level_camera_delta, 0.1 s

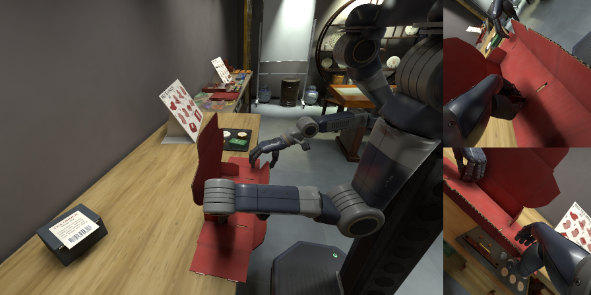R 146 489 692, -29 96 0, -96 -29 -1, 53, tips 15 13 124, 21 81 125, 4 81 125, -13 81 122, -28 83 109. L -22 499 429, -22 97 5, -22 0 -98, 0, tips 17 -41 123, 23 -53 124, 3 -53 124, -12 -54 120, -27 -53 109. Base. Camera 1317, -2 49 87, 100 4 0

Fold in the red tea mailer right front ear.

R493500482499497502501t500500500i500500500m500500500r500500500 L500512498499500498500t503468482i497517491m501508496r500501500l500500500 B500500500
